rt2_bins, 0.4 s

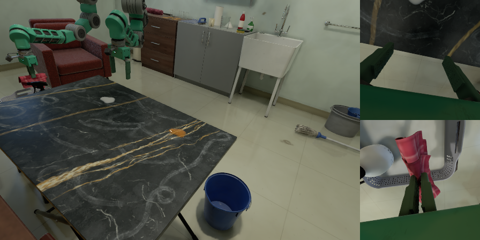R 505 -92 721, 1 0 -100, 7 -100 0, 7. L 278 428 849, 0 0 -100, 0 -100 0, 104. Base. Camera 911 1237 1244, -70 -45 -55, -59 80 9

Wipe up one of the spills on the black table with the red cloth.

0 111 124 193 128 128 128 245 128 128 128 128 128 128 0 128 128 128
